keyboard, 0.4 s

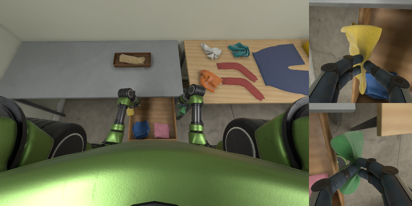R 240 829 305, 28 96 1, 96 -28 3, 0, tips 0 -13 145, 12 1 146, -12 2 146. L -181 880 311, -30 95 -1, 95 30 3, 0, tips 0 14 145, 12 -4 147, -12 -3 147. Base. Head 0 69. Camera 1712, 0 93 36, 100 0 0

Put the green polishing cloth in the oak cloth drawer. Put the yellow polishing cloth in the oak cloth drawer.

L> d28 f20 w1 j4
